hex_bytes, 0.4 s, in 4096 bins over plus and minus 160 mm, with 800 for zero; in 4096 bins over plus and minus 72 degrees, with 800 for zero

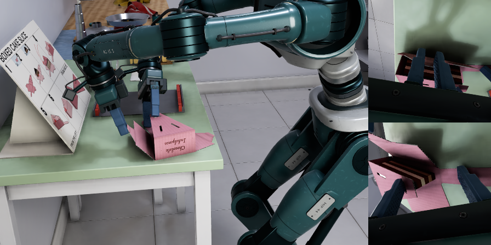R -108 512 1242, 2 75 -66, -31 63 71, 82. L -168 485 1116, 29 96 3, -12 0 99, 15. Base. Camera 555, -1 39 92, 100 4 0

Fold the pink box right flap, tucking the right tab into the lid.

8008008008008008003E85848037E27FE8297F7EA7800800800
